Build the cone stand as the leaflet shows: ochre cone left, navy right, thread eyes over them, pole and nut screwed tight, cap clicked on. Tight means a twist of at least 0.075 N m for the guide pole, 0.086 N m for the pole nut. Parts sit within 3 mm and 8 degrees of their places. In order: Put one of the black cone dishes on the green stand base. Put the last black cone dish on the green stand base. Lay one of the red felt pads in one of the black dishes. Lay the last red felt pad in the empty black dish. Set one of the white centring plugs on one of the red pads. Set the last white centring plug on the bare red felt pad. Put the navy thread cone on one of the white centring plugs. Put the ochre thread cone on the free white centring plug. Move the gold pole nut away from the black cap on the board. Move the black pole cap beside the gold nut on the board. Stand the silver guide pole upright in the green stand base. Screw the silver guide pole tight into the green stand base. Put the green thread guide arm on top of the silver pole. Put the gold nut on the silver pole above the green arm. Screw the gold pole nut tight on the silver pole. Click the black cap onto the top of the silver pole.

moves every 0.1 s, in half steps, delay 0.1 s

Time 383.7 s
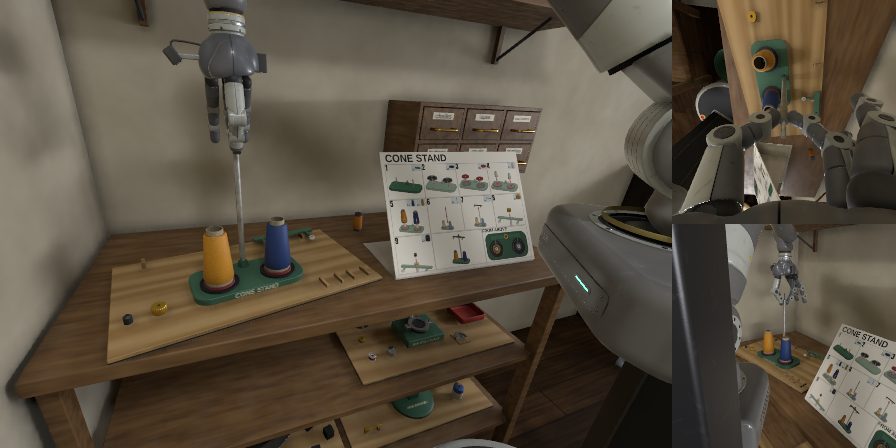C523 R450525405500600500471500596006t500484675i530595676m500513677r470594676e539437368

R500500500500602500500
R502500499500602500500
R502500499502602499500e495498487
R502500499502602499500
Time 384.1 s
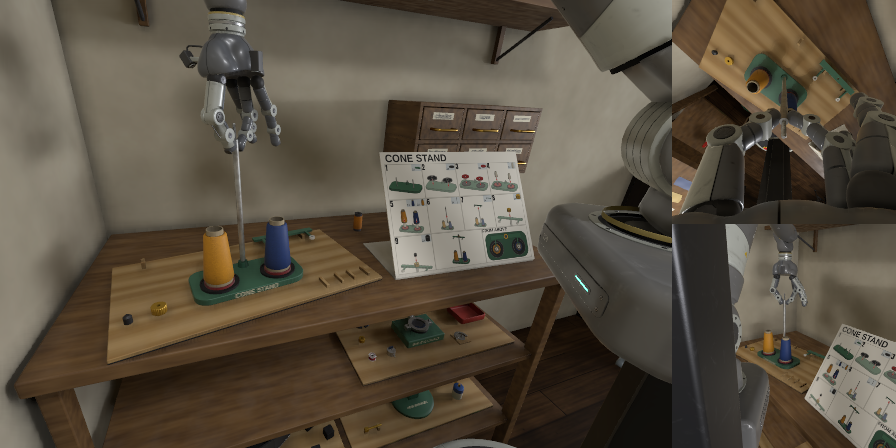C523 R450525405500600500548500588006t500484675i530595676m500514677r470594676e537437363

R502500499500604500500
R500500500500602500500
R500500500500602500500t500509497m500487495
R502500499500602500500t500503499m500496499
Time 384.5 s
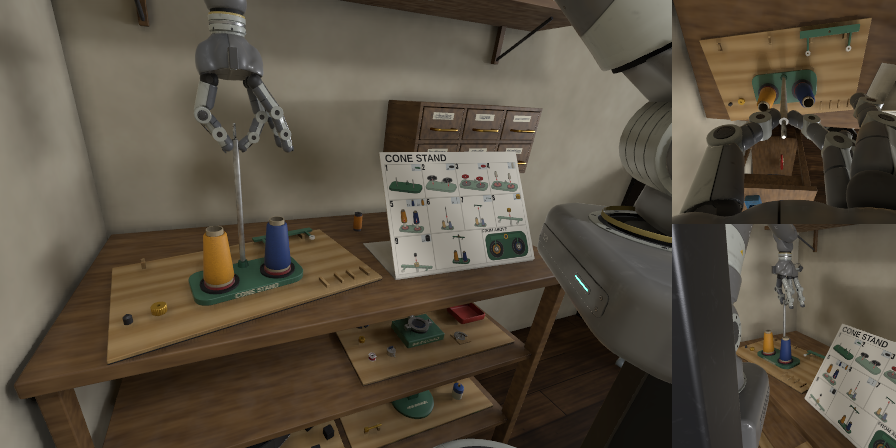C523 R450525405500600500596500528006t500484675i530595676m500513677r470594676e535437360

R501500497500596500500t500499500m500501500
R501500497500558500500t500498500m500502500
R500500500500518500500t500497500m500503500
R501500502502502499500t500496500i500502499m500504500r500502499
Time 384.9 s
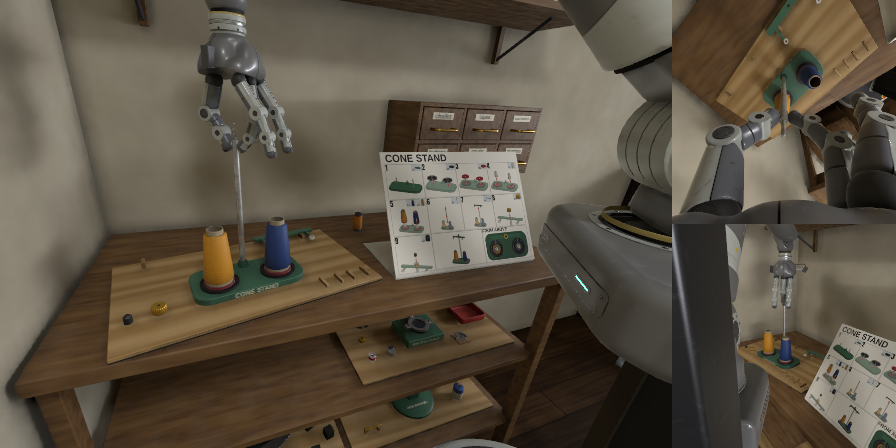C523 R450525405500600499593500465010t500482676i530595676m500515678r470594676e534437356

Rt500495499i500516492m500505500r500515492
Rt500496500i500519489r500517491
Ri500518489m500503500r500517490
Ri500512491r500516489
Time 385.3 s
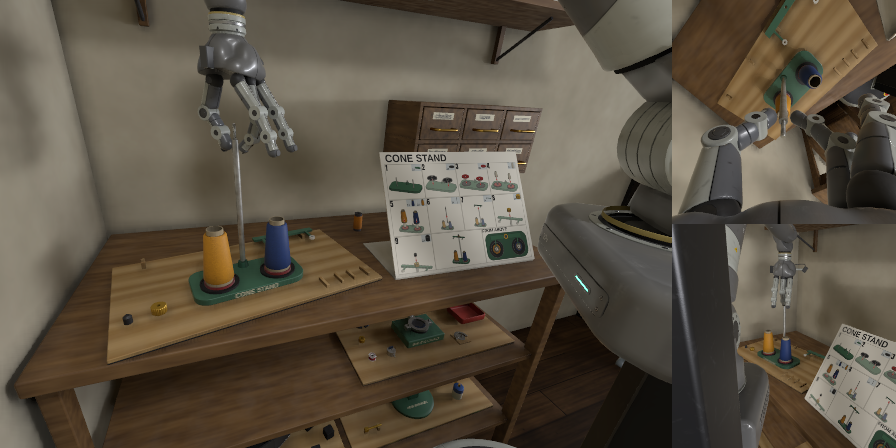C523 R450525405500600500593500463019t500478676i530607671m500520678r470605671e534438356

Ri500512491r500514490
Ri500509492r500510492
Rr500505495
R500500500500492500500i500503497
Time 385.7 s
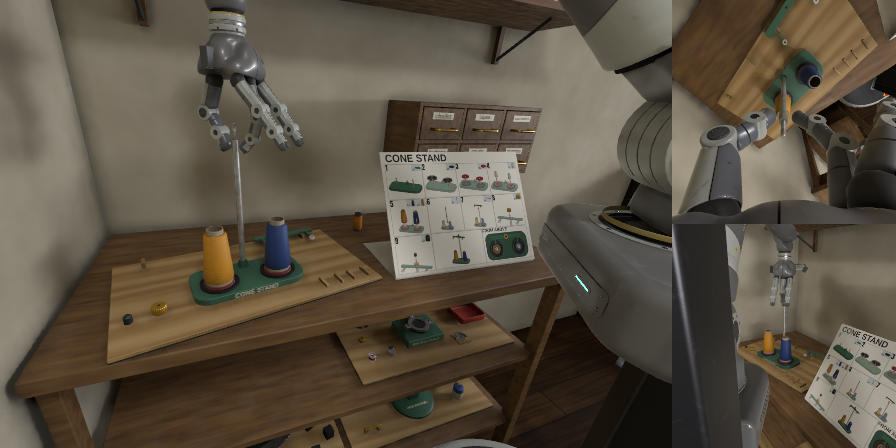C523 R450525405500600500593500464021t500477676i530622660m500521678r470622659e534437356

R500498500500456500500
R500498500498418501500r500501499
R501498502498400501500
R501500502500398500500
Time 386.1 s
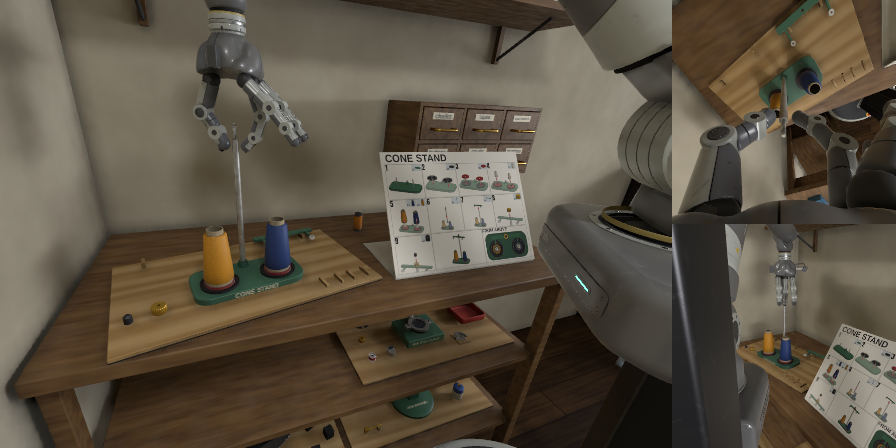C523 R450525405500600500600500496021t500477676i530625657m500521678r470624657e535437357

R500500500500398500500r500501500e512500523
R499500498500398500500
R501498502500398500500
R500498500500398500500
